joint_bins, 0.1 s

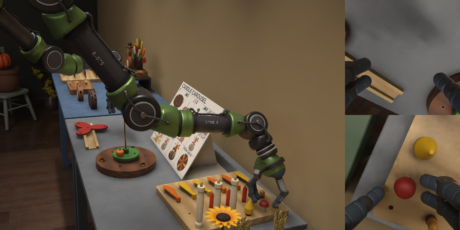R joints 35 29 56 -34 -62 -119, 540 -611 67, -1 0 -100, -8 100 0, 43, tips 0 -31 146, 12 29 147, -12 29 146. L joints 4 39 48 41 -95 92, 665 190 129, -13 -3 -99, 5 -100 3, 75, tips 0 47 145, 12 -46 147, -12 -45 147. Torso joints 706. Base. Camera -458 -1070 685, 72 61 -32, 65 -76 3

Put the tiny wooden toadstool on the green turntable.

128 129 124 127 131 130 86 128 128 128 128 128 128 128 128 128 128 128 128 128 128 128 153 128 128 128 128 128 128 128 128 128 128 128 128 128
